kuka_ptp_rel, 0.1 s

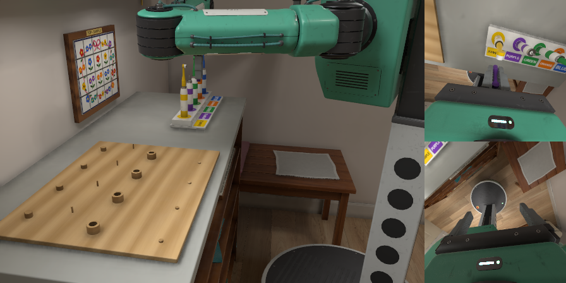R joints 117 45 -75 138 -52 98 -83, 302 -158 337, 0 0 -100, 0 -100 0, 110. L joints 88 43 -82 115 92 -97 97, 513 165 174, -1 1 -100, 42 -91 -1, 12. Torso joints 647. Base. Camera -154 1152 426, 49 -79 -38, -85 -53 2

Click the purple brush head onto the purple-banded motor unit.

L: PTP_REL {A1 0.50, A2 -2.57, A3 0.35, A4 -3.49, A5 -0.02, A6 -0.32, A7 -0.86}
L: GRIP(0.0)
